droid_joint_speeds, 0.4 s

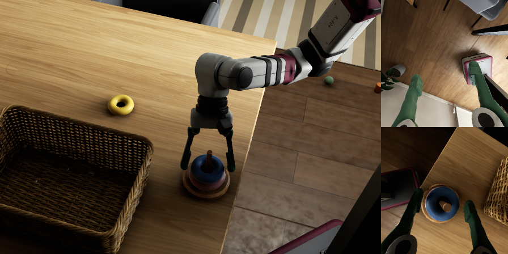R joints -6 18 116 43 -89 130, 364 -241 70, 26 45 -86, 87 -50 0, 88. L joints 46 40 46 -147 99 166, 532 383 181, 0 0 -100, 0 -100 0, 100. Torso joints 819. Camera 721 244 871, -35 -56 -75, -88 48 5

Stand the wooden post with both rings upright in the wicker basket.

[-0.04, 0.15, 0.14, 0.20, 0.06, 0.12, 0.52, 0.00, 0.00, -0.01, 0.00, 0.00, 0.00, 0.00, 0.000]
